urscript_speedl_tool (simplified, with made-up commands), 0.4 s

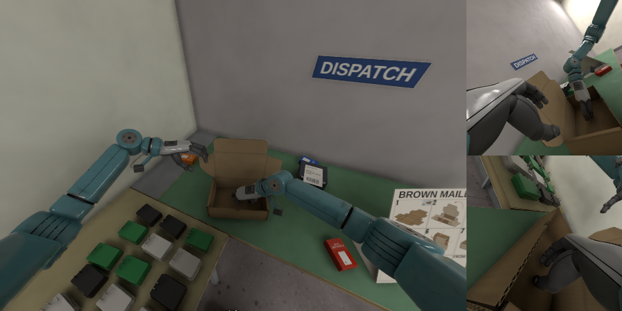R 49 584 376, 2 96 28, -99 -1 11, 29, tips 15 26 124, 20 68 124, 4 72 125. L -131 401 416, 51 86 4, -82 50 -27, 50, tips 15 -14 124, 21 -79 126, 4 -80 125. Base. Camera 602, 0 65 76, 100 0 0

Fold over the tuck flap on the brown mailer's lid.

right: speedl(in_tool([0.000, 0.000, 0.000, 0.00, 0.00, 0.00]), a=5)
right: rq_move(165)
right: set_thumb([0.000, 0.000, 0.000])
right: set_index([0.000, 0.000, 0.000])
right: set_middle([0.000, 0.000, 0.000])
left: speedl(in_tool([-0.103, -0.084, -0.086, 0.30, 0.26, -0.28]), a=5)
left: rq_move(122)
left: set_thumb([0.000, 0.000, 0.000])
left: set_index([0.000, 0.000, 0.000])
left: set_middle([0.000, 0.000, 0.000])
set_base([0.000, 0.000, 0.000])
